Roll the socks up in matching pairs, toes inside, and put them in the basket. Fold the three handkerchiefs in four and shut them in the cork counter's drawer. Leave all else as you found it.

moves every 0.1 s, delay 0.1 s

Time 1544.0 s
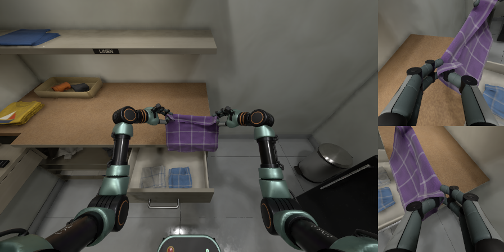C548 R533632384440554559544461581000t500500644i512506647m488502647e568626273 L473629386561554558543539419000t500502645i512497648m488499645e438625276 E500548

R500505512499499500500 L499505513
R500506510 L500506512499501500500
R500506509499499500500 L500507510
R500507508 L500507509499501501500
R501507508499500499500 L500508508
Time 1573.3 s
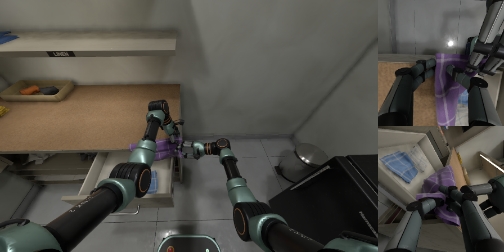C548 R484663355405528512480413545000t500501644i512503646m488505648e546627271 L482663373528596497501497400020t500518646i512483647m488479647e455609295 E500548

L500500496t500495500i500506500m500505500
L500500496t500495500i500506500m500506500
Lt500495500i500506500m500506500
L500500497t500495500i500506500m500506500
L501500496t500495500i500506500m500506500
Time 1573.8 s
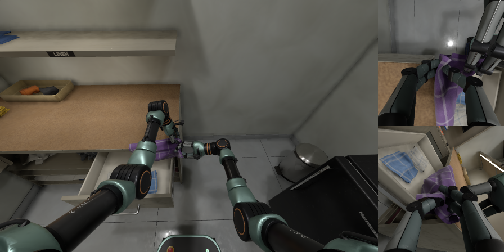C548 R484663355405528512480413545000t500501644i512503646m488505648e546627271 L481663372528596497501497400005t500510646i512492647m488485647e455610294 E500548

Lt500495500i500506500m500506500
L500500496t500494499i500506499m500507499
Lt500494499m500507499
Lt500498499i500504498m500507499
R500499499 Lm500506500
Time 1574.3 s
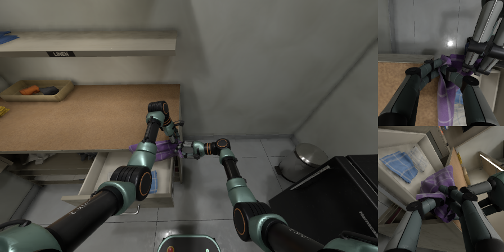C548 R484663355405528512480413545000t500501644i512503646m488505648e546627271 L481663371528596497501497400000t500507647i512495649m488492647e455610293 E500548

Lm500506499
Lm500507499
Lt500491496i500508496m500506497
Lt500482491i500515493m500512494
Lt500474484i500522488m500518489
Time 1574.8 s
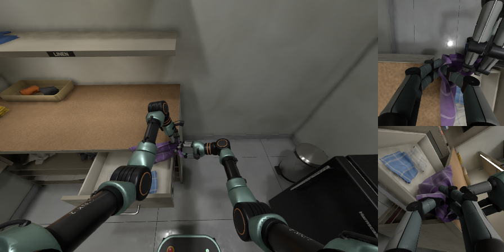C548 R484663355405528512480413545000t500501644i512503646m488505648e546627271 L481663371528596497501497400000t500507646i512495648m488495647e455610293 E500548

Lt500473484i500523488m500519489
hold
Li500522488
hold
hold
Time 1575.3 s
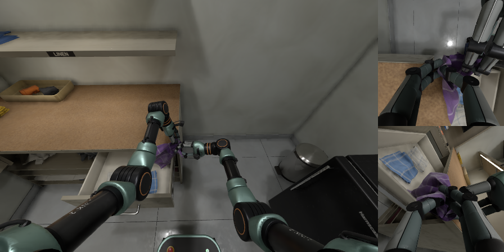C548 R484663355405528512480413545000t500501644i512503646m488505648e546627271 L482663370528596497501497400000t500506646i512496648m488496646e455610293 E500548

Lt500477487i500520490m500516492
Lt500483491i500515492m500512494
Lt500487494i500512494m500508496
hold
hold
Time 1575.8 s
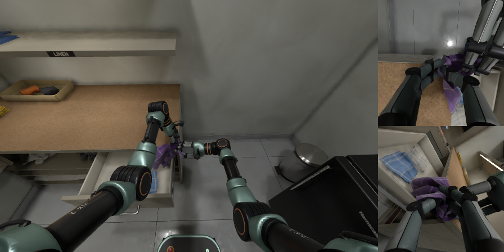C548 R484663355405528512480413545000t500501644i512503646m488505648e546627271 L482663371528596497501497400000t500506646i512496648m488496646e455610293 E500548

hold
hold
hold
hold
hold
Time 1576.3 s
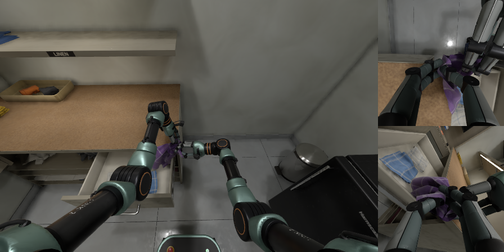C548 R484663355405528512480413545000t500501644i512503646m488505648e546627271 L482663371528596497501497400000t500506646i512496648m488496646e455610293 E500548

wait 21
Rt500517488i500485492m500482489
R501499498t500499497i500501498m500498496
Rt500483501i500513500m500517499 L500498499
R501500498t500470502i500520501
R501500498t500471503i500525501m500523500
R501499498t500482501i500516501m500514500 L500498500
R501499497t500494500i500508500m500507500
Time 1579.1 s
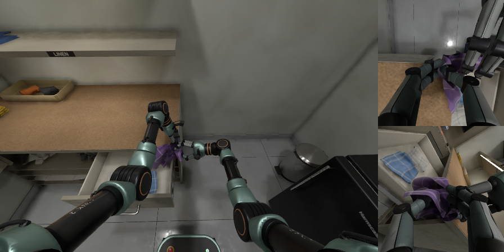C548 R485664354405528512480413545028t500476645i512521646m488521647e546627270 L481663371528596497501497400000t500506646i512496648m488496646e455610293 E500548

Rt500499500i500501500
R501500498t500501500
R502499498 L500498499
hold
R502500498
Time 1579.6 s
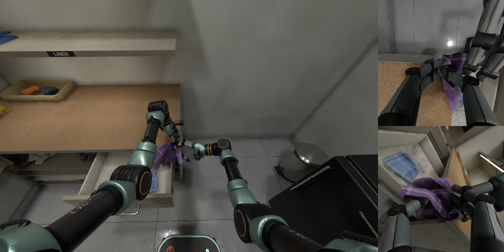C548 R485664354405528512480413545041t500470646i512528646m488528647e547627270 L482662371528596497501497400000t500506646i512496648m488496646e455610293 E500548

R504500498498501501500 L500498499
R508501498497501501500 L500498500
R510500498496501500500
R511500498496501500500
R511501498496501500500
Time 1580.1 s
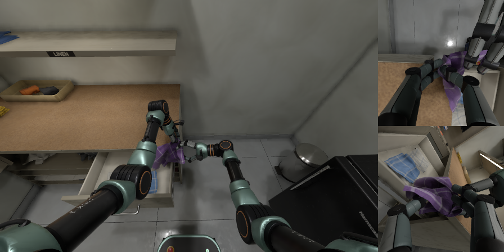C548 R488664353405528512481414548041t500470646i512528646m488528647e549628269 L482662371528596497501497400000t500506646i512496648m488496646e455610294 E500548

R510501499497501500500 L500498500
R510500499497501500500
R510500499496501500500 L499498500
R511500498496501500500
R510500498496501500500 L500498500
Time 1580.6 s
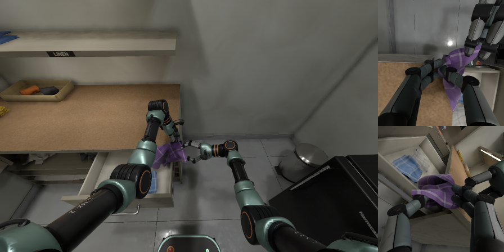C548 R494665353405529512482419555041t500470646i512528646m488528647e553628269 L481662372528596497501497400000t500506646i512496648m488496646e455609294 E500548

R510501498496501500500
R510501499497501500500
R507500499498501500500
hold
hold
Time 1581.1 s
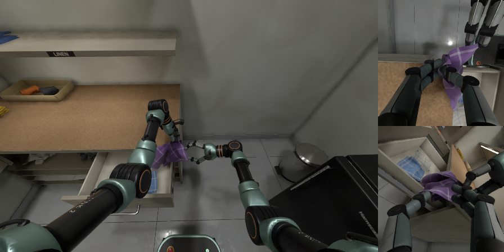C548 R499666353405529512483422560041t500470646i512528646m488528647e555628268 L481661372528596497501497400000t500506646i512496648m488496646e455609294 E500548

hold
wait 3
L500498498
hold
hold
hold
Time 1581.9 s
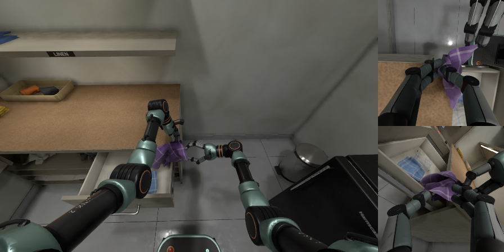C548 R499666353405529512483422560041t500470646i512528646m488528647e555629268 L482661372528596497501497400000t500506646i512496648m488496646e455609294 E500548

R502501500494502500500t500492500i500509500m500509500 L499499501
R505503500488504501500t500488500i500512500m500512500 L499499502
R506504500485505501500t500490500 L499499503
R506505500485505501500 L500499503
R506505500485505500500 L500498504
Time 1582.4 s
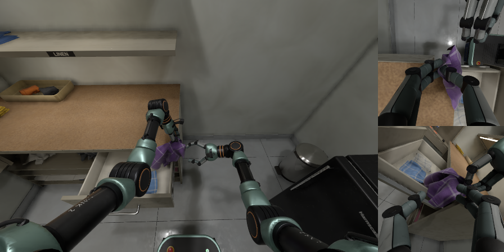C548 R501668353405530512489435575062t500460646i512539646m488539647e556628269 L481661373528596497501496400000t500506646i512496648m488496646e455608296 E500548

R506505500485505500500 L500499503
R506504500485505501500 L500499503
R506504500485505501500 L500499503
R506504500485505500500 L499498503
R505504500485505500500 L499499502
